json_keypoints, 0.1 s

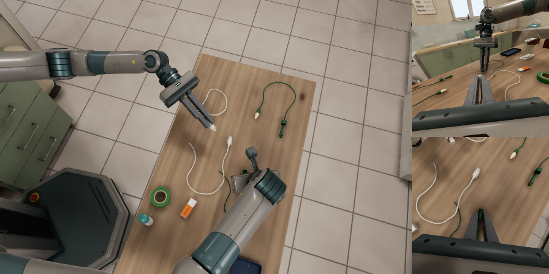R 748 -389 835, 14 31 -94, 91 -43 0, 15. L 731 -188 913, 17 -94 -29, -98 -17 0, 9. Camera 514 -514 1742, 20 32 -92, 84 -55 0
{"right": {"points": [730.7, -425.4, 948.3, 732.3, -381.1, 835.4, 763.8, -396.0, 835.4]}, "left": {"points": [711.5, -74.6, 947.5, 717.1, -190.2, 912.7, 745.7, -185.2, 912.7]}}

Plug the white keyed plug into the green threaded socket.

{"right": {"points": [733.0, -424.9, 970.7, 739.0, -379.7, 859.3, 757.7, -386.9, 859.2]}, "left": {"points": [711.6, -74.6, 947.4, 721.8, -189.4, 912.7, 741.5, -185.9, 912.7]}}
